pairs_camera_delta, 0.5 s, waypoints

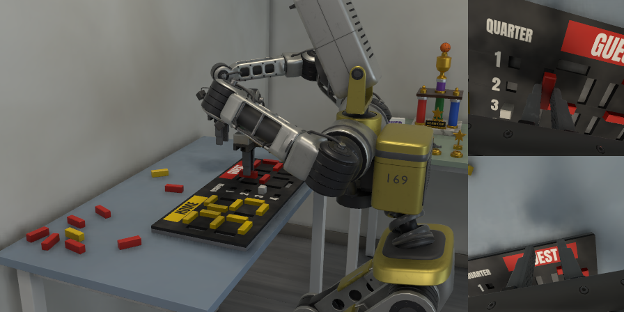R -37 -53 1720, 0 95 32, 40 -29 87, 33. L 42 40 1574, 1 95 31, 40 -29 87, 15. Base. Camera 592, 0 -95 -31

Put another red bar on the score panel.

R: position x=+0 y=+0 z=+0 | L: position x=+0 y=+23 z=+6 rotation rx=+0.2 ry=+0.2 rz=+1.0 grip=-15 | base forward=+0 left=+0 turn_left=+0.0
